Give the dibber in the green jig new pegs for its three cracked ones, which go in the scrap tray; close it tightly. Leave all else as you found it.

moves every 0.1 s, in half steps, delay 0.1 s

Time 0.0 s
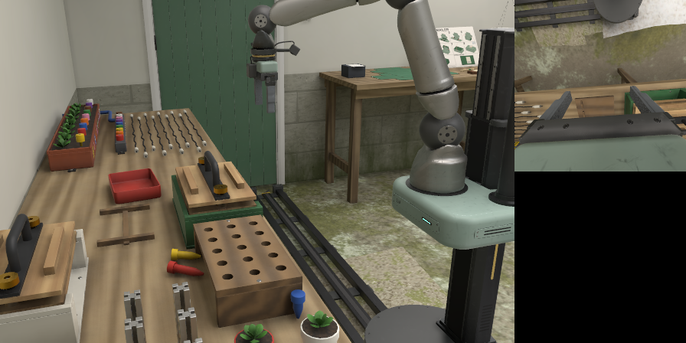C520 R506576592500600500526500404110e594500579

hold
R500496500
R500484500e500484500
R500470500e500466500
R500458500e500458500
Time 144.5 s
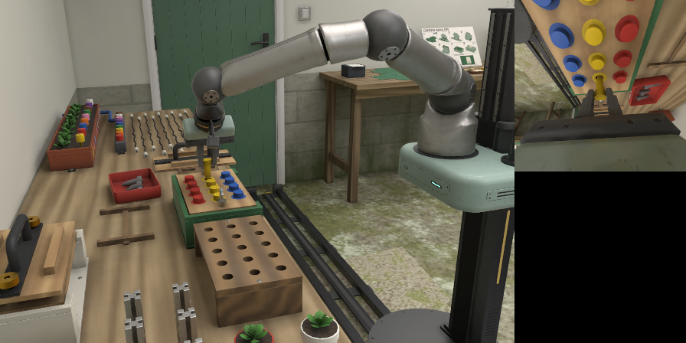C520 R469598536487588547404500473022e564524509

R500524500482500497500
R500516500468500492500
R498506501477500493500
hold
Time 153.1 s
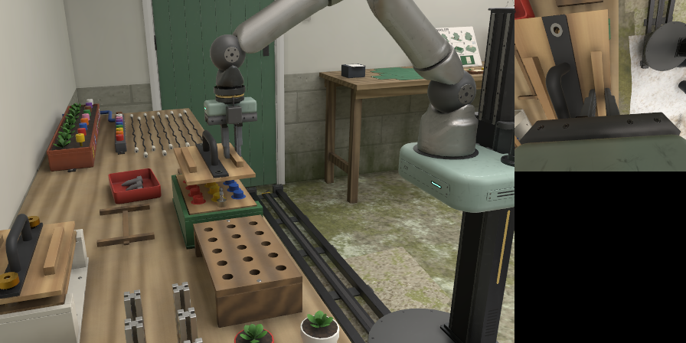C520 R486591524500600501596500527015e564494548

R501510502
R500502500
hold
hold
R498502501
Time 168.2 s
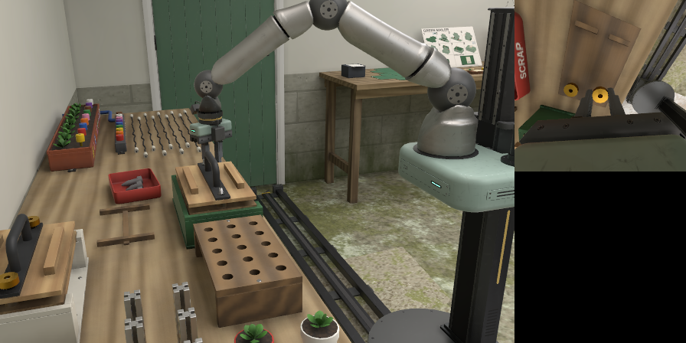C520 R468611579500600500575500566027e548509576

R496414426500468500500
R496420413499462498500
R498426406500462500500
R497438407500472500500
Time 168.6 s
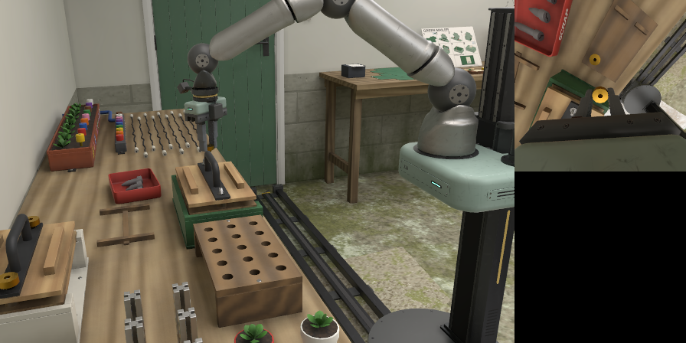C520 R467595564500600500558500581027e551504571

R497448414500482500500
R497466436499490498500
R498480460
R498492481
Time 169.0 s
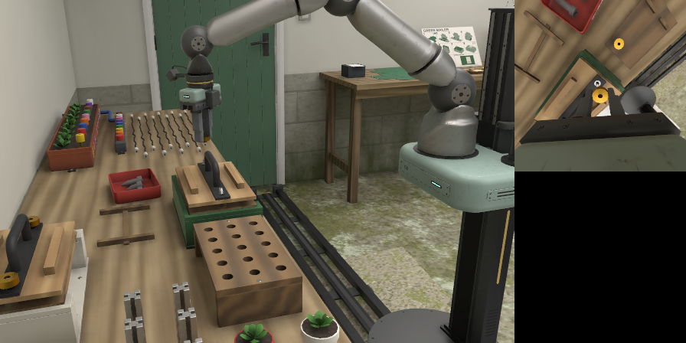C520 R467585547500600500547500588027e553503564

R499498493
hold
hold
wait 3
R500514500
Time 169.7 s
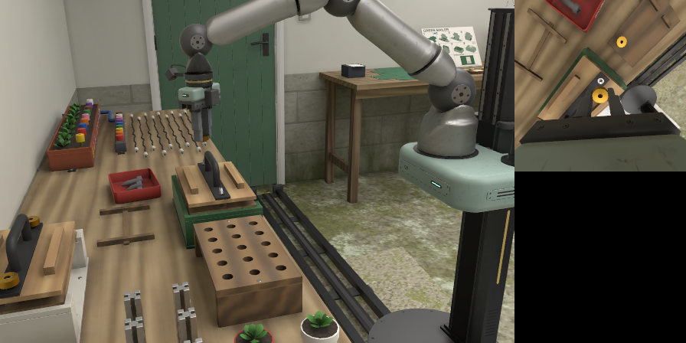C520 R467584546500600500548500588027e552503563

R500530503
R500538503e494510492
R501538502
R500536500501500502500
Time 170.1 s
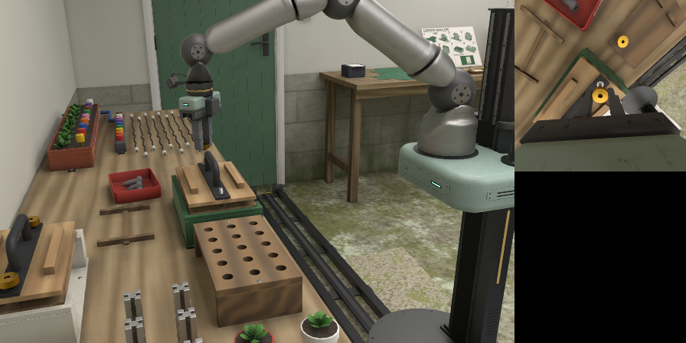C520 R467592546500600499548500588027e551505562

R498530501
R500524500
R500518500
R500510500
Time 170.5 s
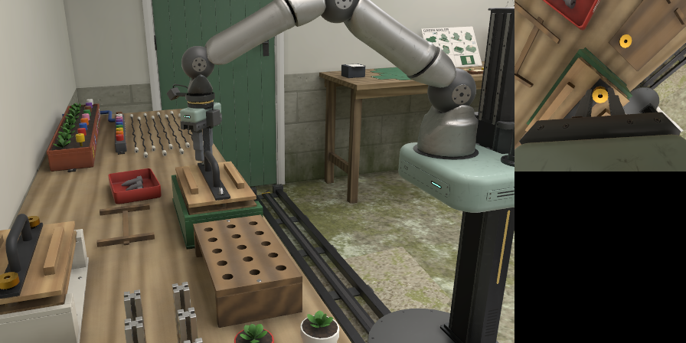C520 R467597546500600500548500588027e550506562

hold
hold
R500502500500530500500
R500502500500562500500
R500502500500586500500
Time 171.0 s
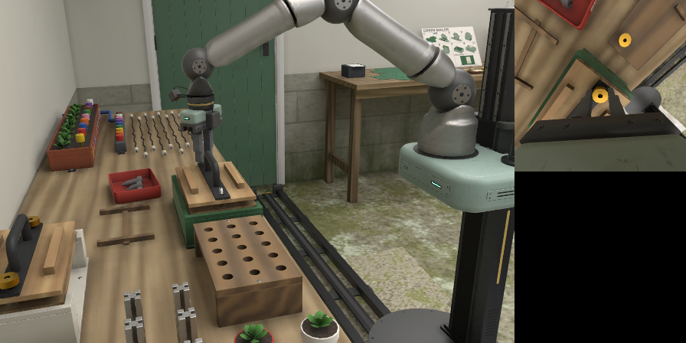C520 R467598546500600500561500579027e550507560

R500502500500602500500
R500502500500610500500
R500502500500612500500
R500502500500610500500
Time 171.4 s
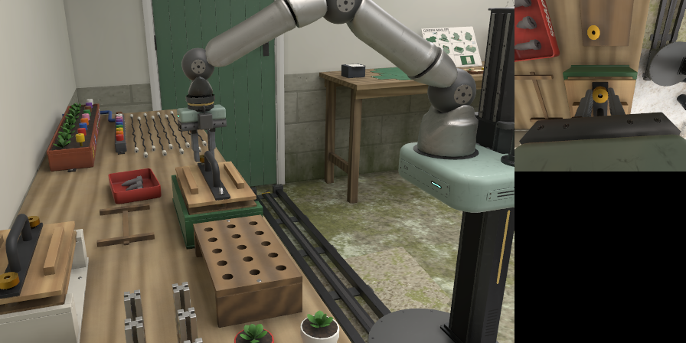C520 R467598546500600500597500524027e551507556

R500502500500610500500
R500502500500610500500e503506466
R500502500500610500500
R500502500500610500500
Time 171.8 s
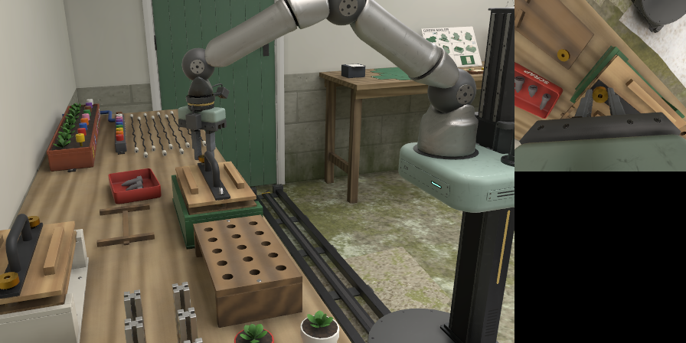C520 R467598546500600500582500443027e551507550

R500502500500612500500
R500502500500610500500
R498502501500610500500
R498502501500610500500
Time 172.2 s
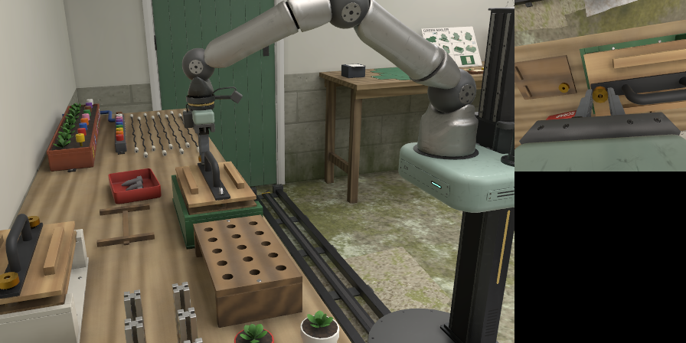C520 R467598546500600500501500400027e552509543

R498502501500610500500e502514467
R498502501500610500500
R498502501500610500500
R498502501500610500500
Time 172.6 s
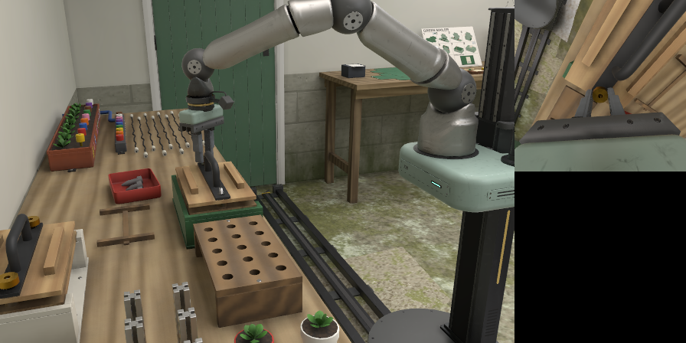C520 R467598546500600500426500433027e553512536

R498502501500612500500
R498502501500612500500
R498502501500610500500
R500502503502610499500e500522474
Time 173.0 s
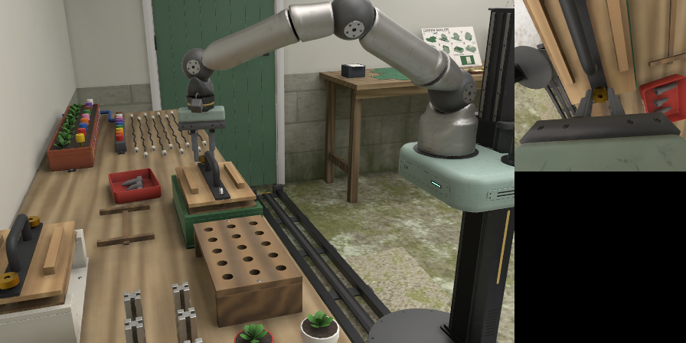C520 R467598546500600500401500511027e553515532

R500502503500608500500
R498502501500592500500
R500502503502572499500
R500502500500542500500
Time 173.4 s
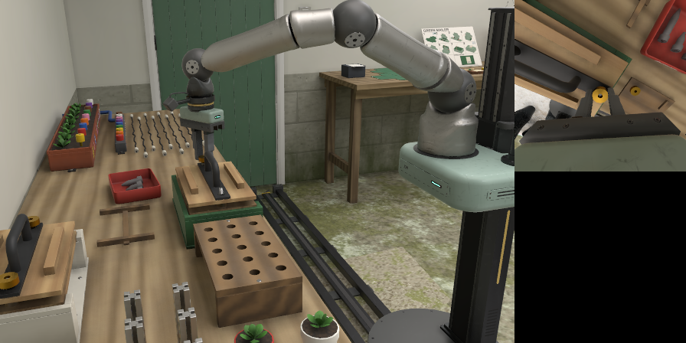C520 R467598546500600500435500576027e553519528

hold
hold
R501502502500500500512
hold
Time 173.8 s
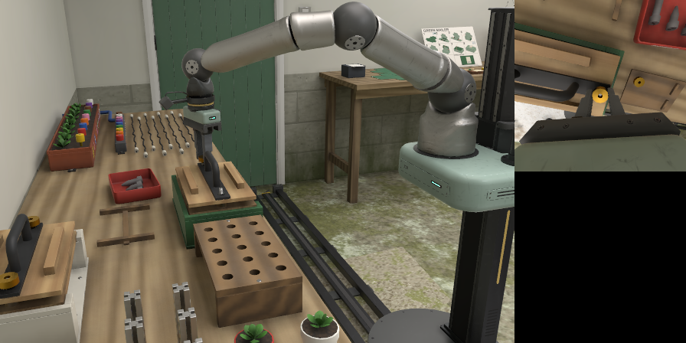C520 R467598546500600500445500583027e553519527

hold
hold
R499498498500494500500
R500498500500468500500
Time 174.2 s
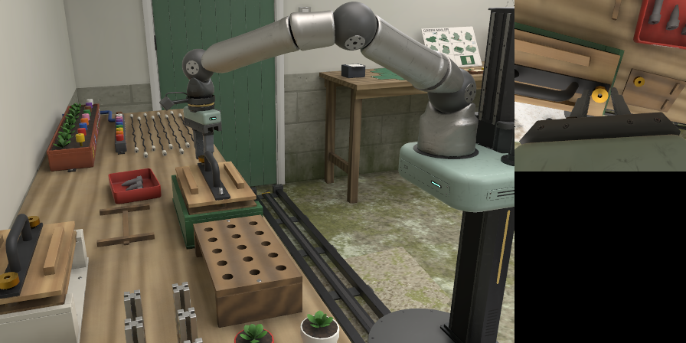C520 R467598546500600500444500583039e553519527

R500500500500438500500e499496508
R500500500500410500500
R500500500500392500500
R500498503500384500500
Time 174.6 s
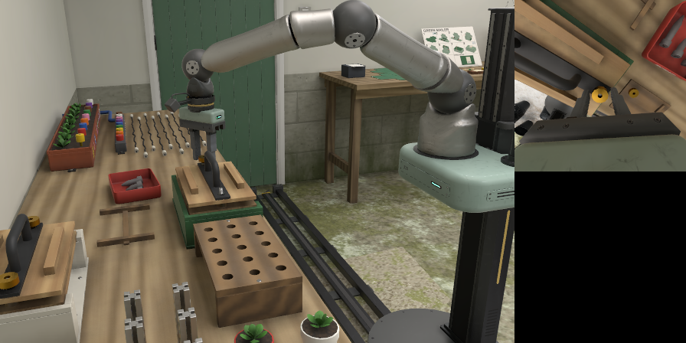C520 R467598546500600500409500542039e553516531

R500500500500384500500
R500500500500384500500
R500500500500384500500e498488520
R500500500500382500500
